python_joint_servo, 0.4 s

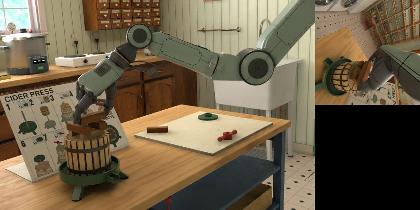R joints 17 36 78 9 -70 -54, 801 -205 224, 21 -42 -88, 89 45 0, 59, tips 20 2 149, 19 106 150, 8 54 76, -13 52 68. Torso joints 703. Base. Camera 967 839 482, -33 -92 -23, -94 35 -5
arm.servo_j([0.305, 0.630, 1.357, 0.165, -1.214, -0.939])
arm.gripper.move(0.059)
arm.move_thumb(0.020, 0.002, 0.149)
arm.move_index(0.019, 0.106, 0.150)
arm.move_middle(0.008, 0.054, 0.076)
arm.move_ring(-0.013, 0.052, 0.068)
torso.move(0.703)
base.move(0.000, 0.000, 0.000)

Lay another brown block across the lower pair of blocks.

arm.servo_j([0.305, 0.618, 1.351, 0.162, -1.186, -0.946])
arm.gripper.move(0.044)
arm.move_thumb(0.020, 0.006, 0.149)
arm.move_index(0.020, 0.101, 0.150)
